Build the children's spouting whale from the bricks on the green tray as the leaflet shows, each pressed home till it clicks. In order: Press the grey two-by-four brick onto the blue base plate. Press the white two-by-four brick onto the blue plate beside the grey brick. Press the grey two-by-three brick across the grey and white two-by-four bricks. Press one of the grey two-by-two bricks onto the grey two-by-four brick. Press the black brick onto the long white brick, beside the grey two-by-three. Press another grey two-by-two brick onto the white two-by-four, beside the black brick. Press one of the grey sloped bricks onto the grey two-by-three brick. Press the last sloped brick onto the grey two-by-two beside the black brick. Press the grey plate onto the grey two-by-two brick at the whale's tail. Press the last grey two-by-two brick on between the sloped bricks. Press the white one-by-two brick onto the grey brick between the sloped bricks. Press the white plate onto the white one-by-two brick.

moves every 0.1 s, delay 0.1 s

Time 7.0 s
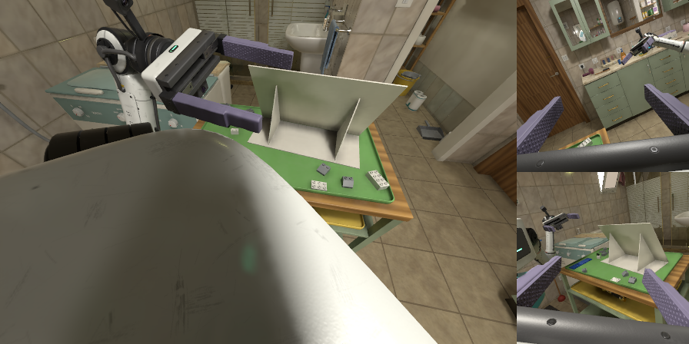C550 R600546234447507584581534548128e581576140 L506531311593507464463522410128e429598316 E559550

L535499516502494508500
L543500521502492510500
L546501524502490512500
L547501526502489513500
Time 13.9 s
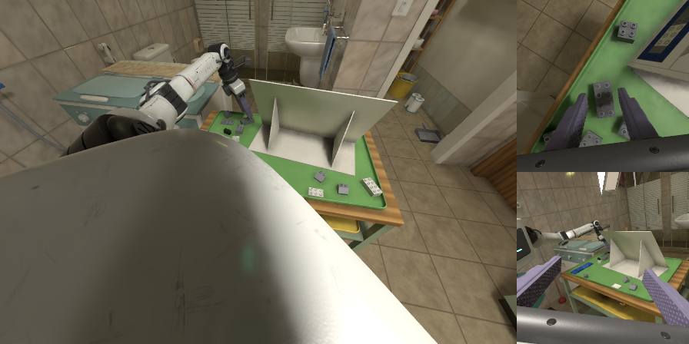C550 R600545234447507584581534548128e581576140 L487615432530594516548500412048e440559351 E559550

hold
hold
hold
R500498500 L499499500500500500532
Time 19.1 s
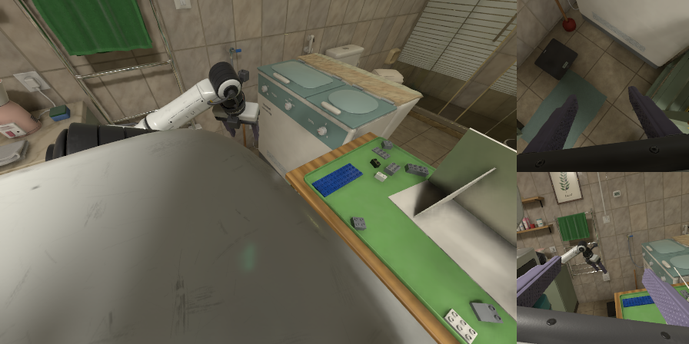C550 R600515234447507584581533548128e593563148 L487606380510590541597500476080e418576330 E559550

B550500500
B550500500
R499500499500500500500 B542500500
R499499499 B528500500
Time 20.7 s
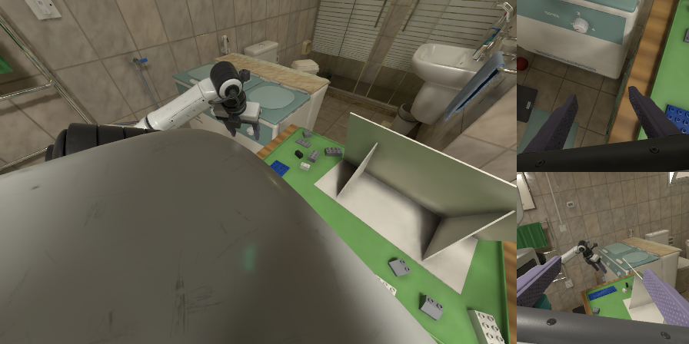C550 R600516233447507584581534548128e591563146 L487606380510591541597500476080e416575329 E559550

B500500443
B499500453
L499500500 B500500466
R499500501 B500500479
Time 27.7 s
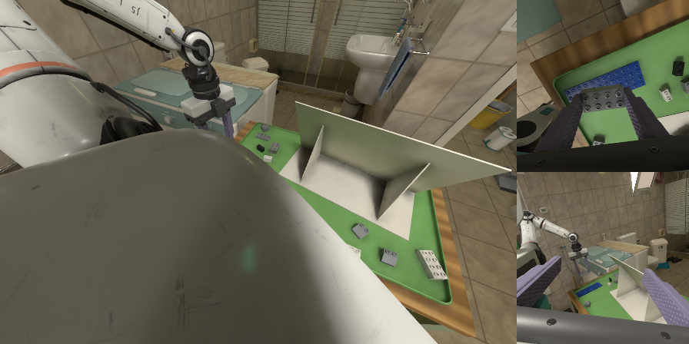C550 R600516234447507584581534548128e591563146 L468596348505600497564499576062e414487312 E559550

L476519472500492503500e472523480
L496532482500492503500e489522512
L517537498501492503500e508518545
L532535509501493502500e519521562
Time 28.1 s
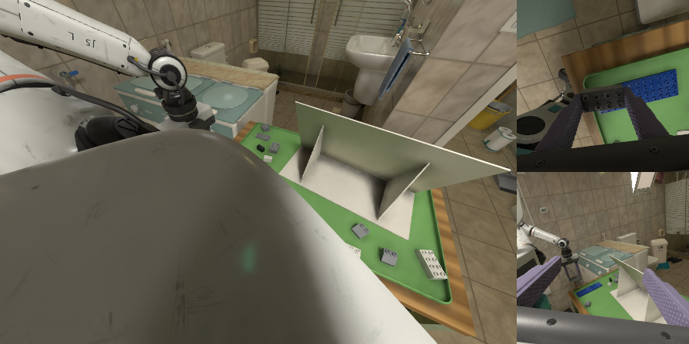C550 R600516234447507584581534548128e591563146 L458604336503600498554500584062e402495304 E559550

L534530513501495502500e520526558
L528524512501496501500
L520517509501497500500
L512512506501498500500
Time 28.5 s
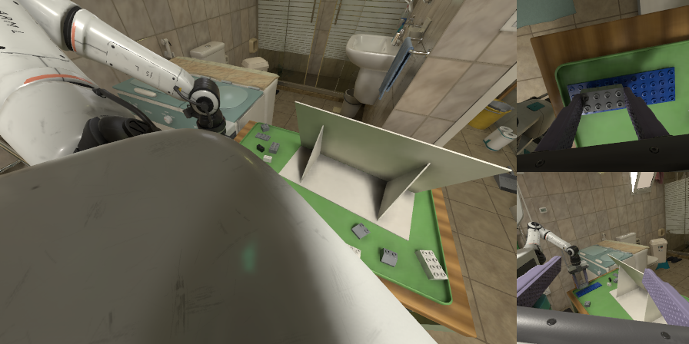C550 R600516234447507584581534548128e591563146 L471617340500600499547501588062e411506328 E559550

L505507503
hold
L500500500
hold
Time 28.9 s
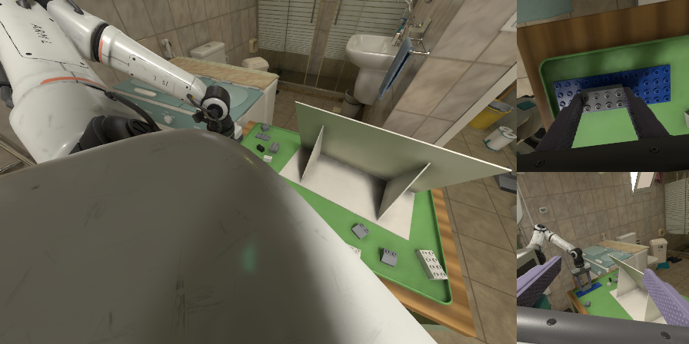C550 R600516234447507584581534548128e591563146 L474620341500600500546500589062e413510332 E559550

hold
L500502500500499500500
L500505501
L500505501
L500504500
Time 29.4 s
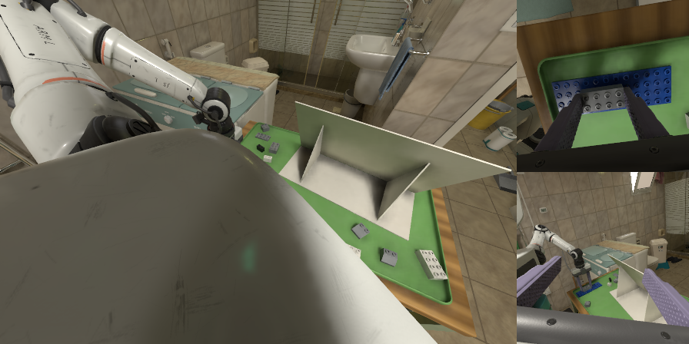C550 R600516234447507584581534548128e591563146 L474622342500600500545500589062e413511333 E559550

hold
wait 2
L500503500
L500505500
L500506500
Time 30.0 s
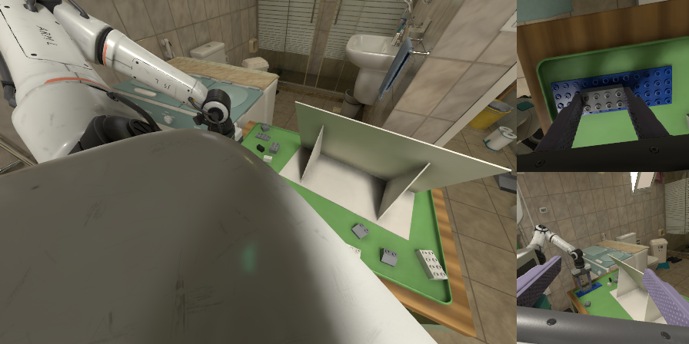C550 R600516234447507584581534548128e591563146 L474622342500600500545500589062e414512334 E559550

L500508500
L500509500
L500510500
L500510500
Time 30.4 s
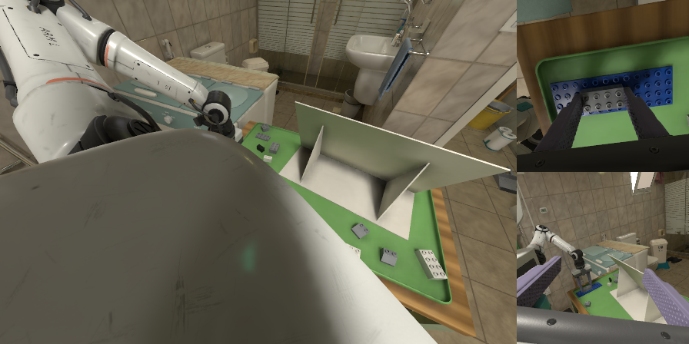C550 R600516234447507584581534548128e591563146 L474623342500600500545500589063e414512334 E559550

L500512500
hold
hold
L500506500
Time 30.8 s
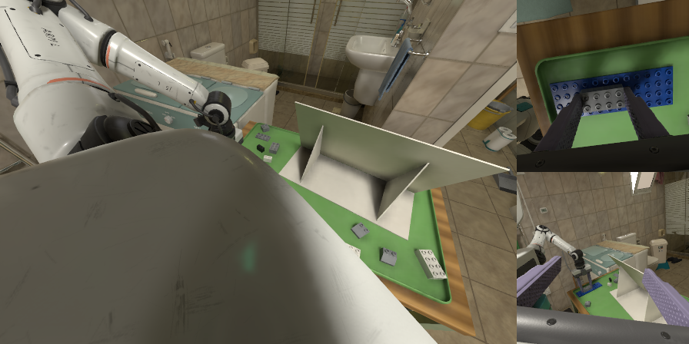C550 R600516234447507584581534548128e591563147 L474623342500600501545500589063e414512335 E559550

L500502500499500500513
L500501500
hold
L500500500
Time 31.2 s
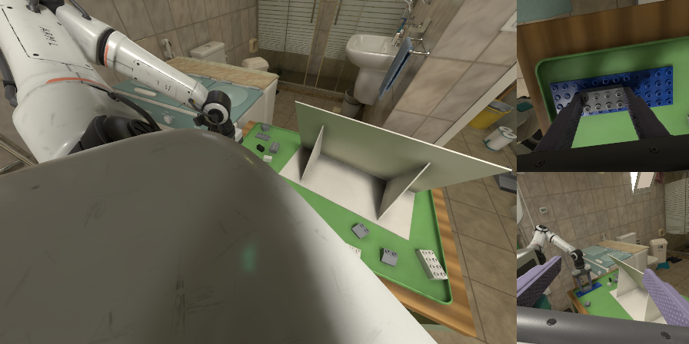C550 R600516234447507584581534548128e591562146 L474623342500600500545500589074e414512334 E559550

L500498499500500500472
L500489500
L502481499501501500500
L509482493500508500500
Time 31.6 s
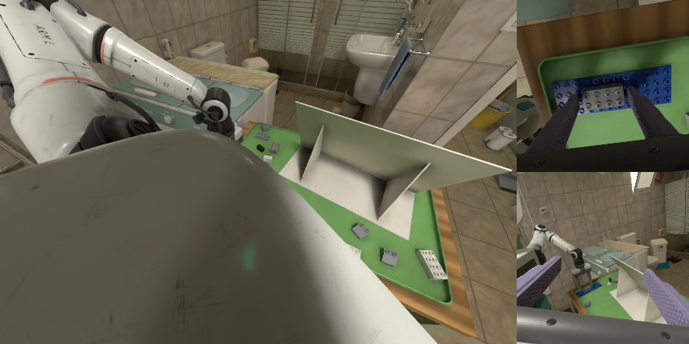C550 R600516234447507584581534548128e591562146 L474620342500600500545500589075e413511333 E559550

L516489486500515500500
L520494483500518499500
L521496483499519499500
L521497484499519500500
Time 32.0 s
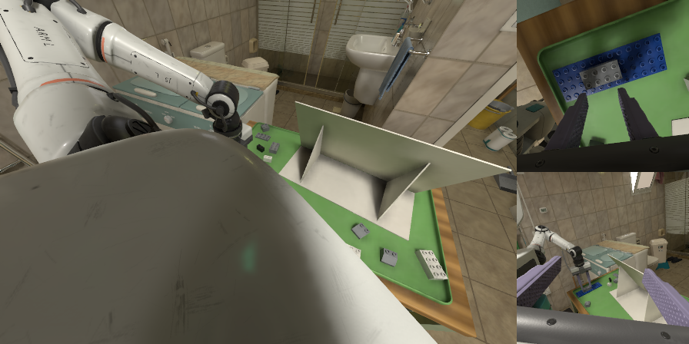C550 R600516234447507584581534548128e591563146 L481615335501600500564499577048e414512334 E559550

L520498484499519500500
L520499484499519499500
L521499485499519499500
L520499485500519499500
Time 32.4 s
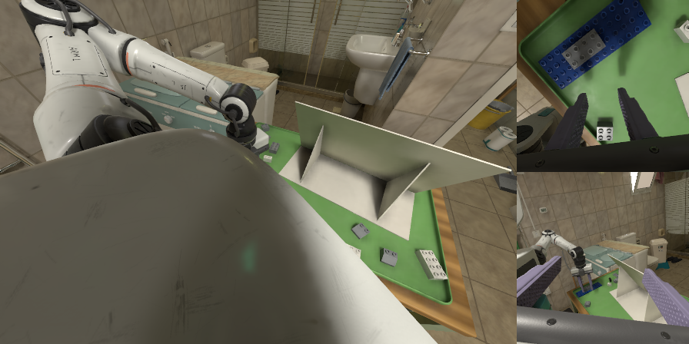C550 R600516234447507584581534548128e591563146 L490614328501600499583500556048e418522341 E559550

L520499486500518500500
L520499487499518500500
L520499487499519500500
L520499487500519500500
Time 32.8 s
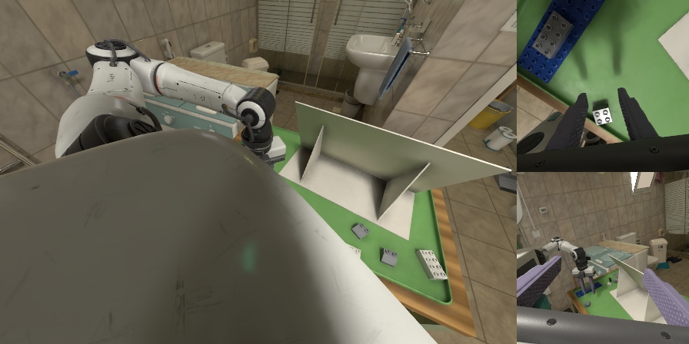C550 R600516234447507584581534548128e591563146 L499614322501600498595500530048e426538348 E559550

L520500487500518499500
L519500488499518500500
L519500488499519500500
L519500488500519500500e531523503
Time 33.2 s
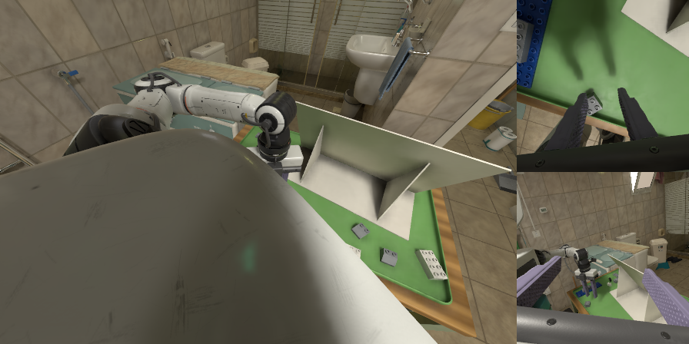C550 R600516234447507584581534548128e591562146 L507614317500600497600500502048e438554351 E559550

L519499488500518500500
L519499488500518500500
L518500488500519500500e529510501
L518500489500519500500e527500503
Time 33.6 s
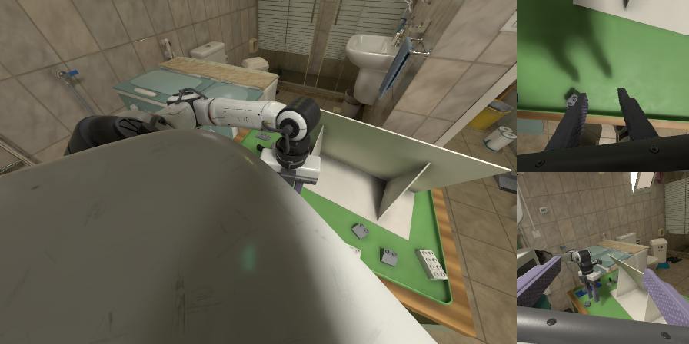C550 R600516234447507584581534548128e591562146 L516613311499600496596500473048e453564352 E559550

L519499489499518500500e526496503
L519499489499518500500e526496502
L519500489500519499500e526495501
L519500489500519499500e525493501
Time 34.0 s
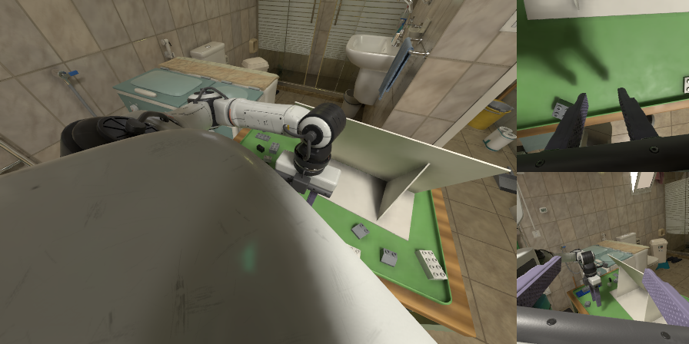C550 R600516234447507584581534548128e591563146 L524613306498600497585500447048e465563352 E559550

L519500490500518500500e526492500
L518499490500518500500e525495498
L518499490499519500500e523498496
L518500490499519500500e522493497
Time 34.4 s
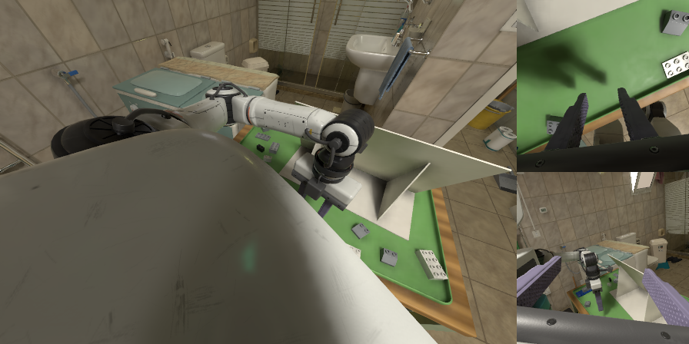C550 R600516234447507584581534548128e591563146 L532613302497600497567500425048e477560352 E559550

L519500491500518499500e522491497
L519500491500518499500
L519500491500519500500
L519499491500519500500
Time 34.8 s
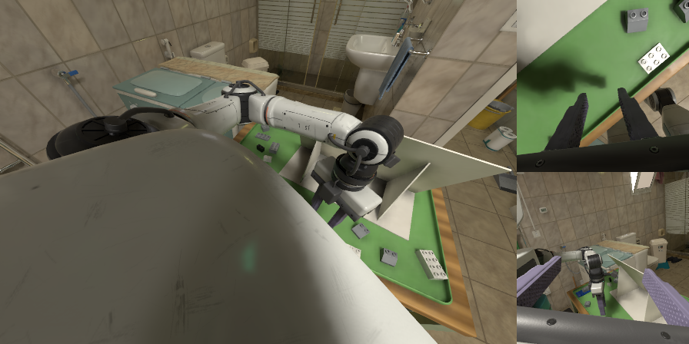C550 R600516234447507584581534548128e591563146 L540613298496600498543500410048e487558350 E559550

L519499491500518499500
L519500491500518499500
L519500491500519500500
L519500491500519500500
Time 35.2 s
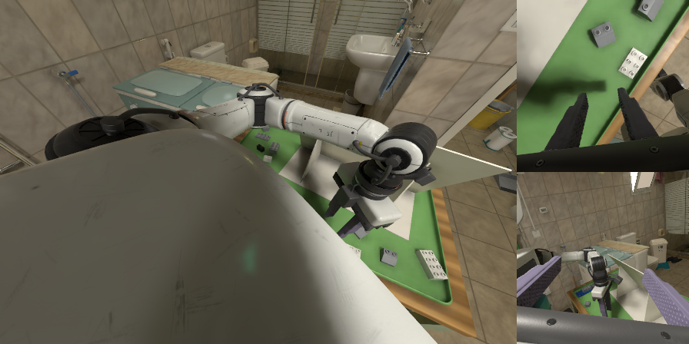C550 R600516234447507584581534548128e591562146 L548613294496600499515500401048e496558346 E559550

L519500491500518499500
L519500491500518499500
L520500492500519499500
L520500492500519499500
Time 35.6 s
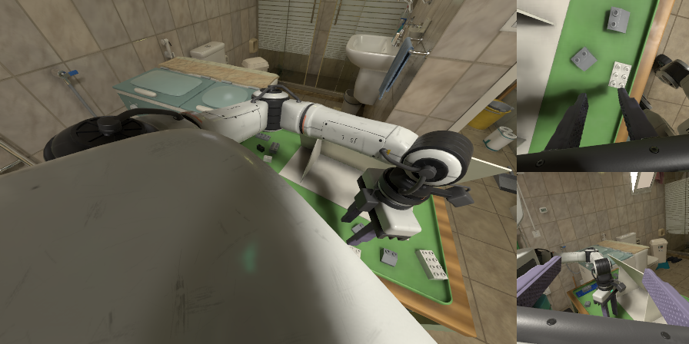C550 R600516234447507584581534548128e591562146 L557613289496600501487500401048e505557341 E559550

L519500491500518499500
L519500491500518499500
L520500492500519500500
L521500492500519500500
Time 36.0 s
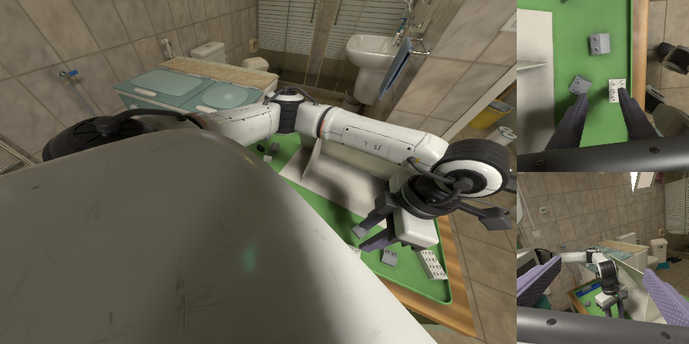C550 R600516234447507584581534548128e591562146 L566613285496600502456500410048e514555334 E559550

L521500492499518499500
L521500493499518499500
L521500493500519499500
L521500492500519499500
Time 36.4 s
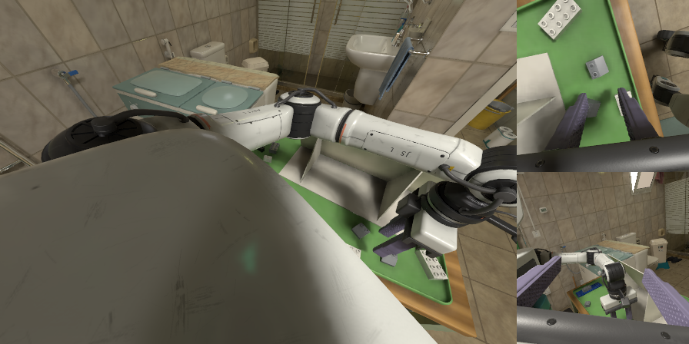C550 R600516234447507584581534548128e591562146 L574613282497600502436499424048e518554330 E559550

L522500492500519499500
L522500493500519499500
L522501493499519499500
L523501493499518499500
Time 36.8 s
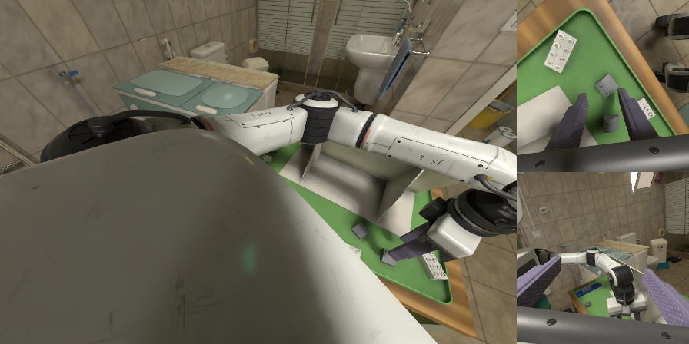C550 R600516234447507584581534548128e591562146 L584613279498600502416500445048e524551323 E559550

L522501493500517499500
L513500496500511499500
hold
hold
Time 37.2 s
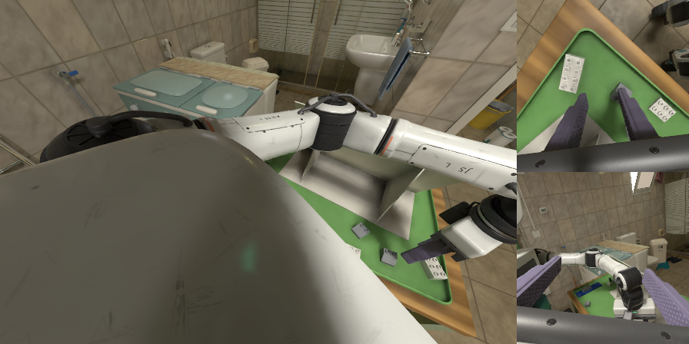C550 R600516234447507584581534548128e591563146 L591613277499600501407500463048e529550317 E559550

L500500500
L502500499500501500500
L510501497500508500500
L520501495500515500500
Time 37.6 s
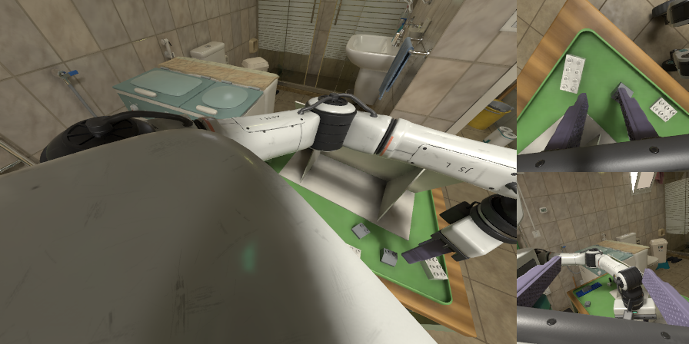C550 R600516234447507584581534548128e591563146 L592613276499600501406500465048e529550317 E559550

L525502493499518500500
L524502493499518500500
L521503495500516499500
L518503496500513499500
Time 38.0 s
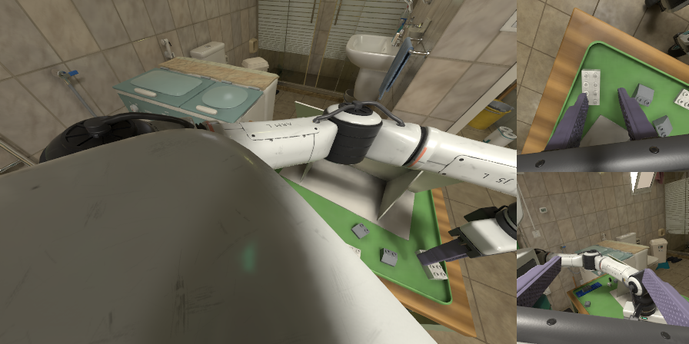C550 R600516234447507584581534548128e591563146 L602614273499600500400499491048e534548307 E559550

L513504497500510499500
L508504498500507499500
hold
L501501500
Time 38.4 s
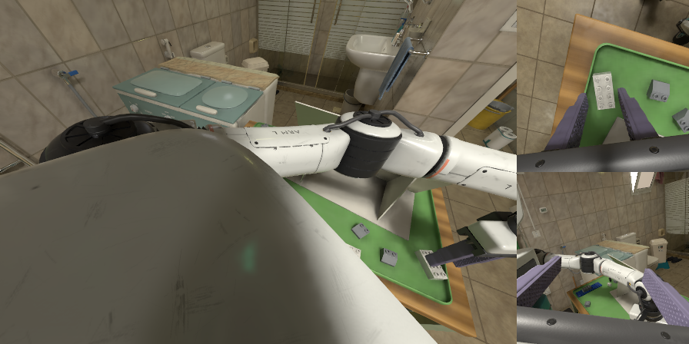C550 R600516234447507584581534548128e591562146 L607616272500600500400500504048e536547299 E559550

L501500500500500500500
hold
hold
L498508501
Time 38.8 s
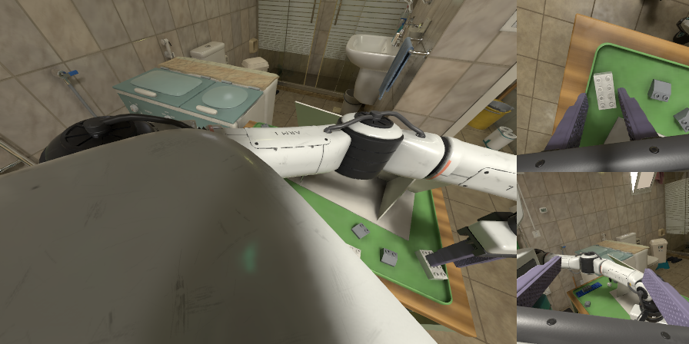C550 R600516234447507584581534548128e591562146 L607616272500600500400500504048e537547299 E559550

L497515501500501500500
L497513500
L499507500
L500506501
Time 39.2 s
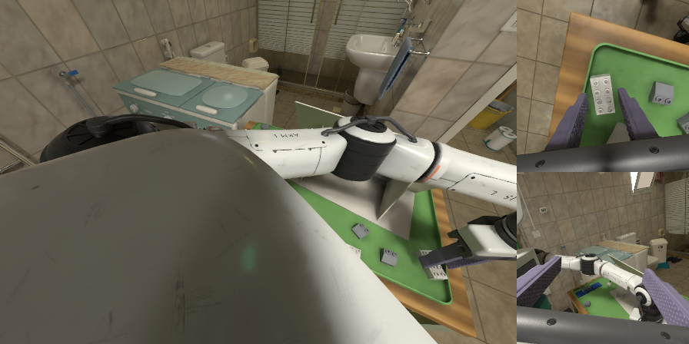C550 R600516234447507584581534548128e591563146 L606620272500600500400500505048e536550299 E559550

L500507500
L500505500
hold
hold
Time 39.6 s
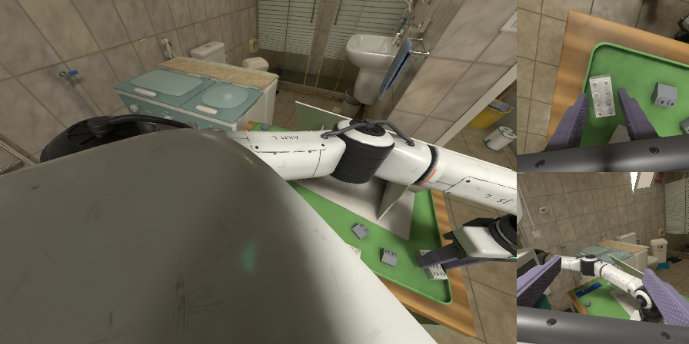C550 R600516234447507584581534548128e591563146 L606623273500600500400500505048e536551299 E559550

L500500500500500500460
L500500500500500500460
L500500500500500500460
L500500500500500500462
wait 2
L500498500
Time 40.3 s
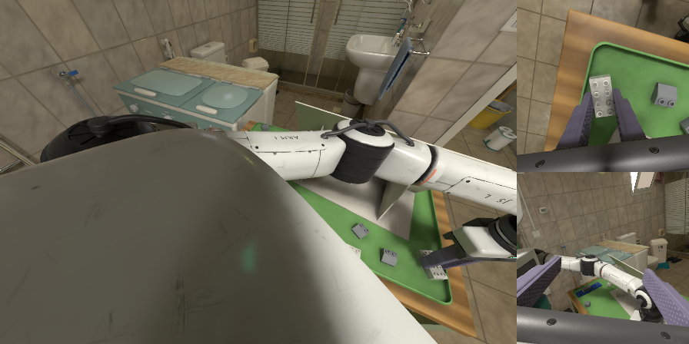C550 R600516234447507584581534548128e591563146 L606623273500600500400500505031e536551299 E559550

L499490499500499500500
L495481499500497500500
L480477500500492500500
L464476502500487500500
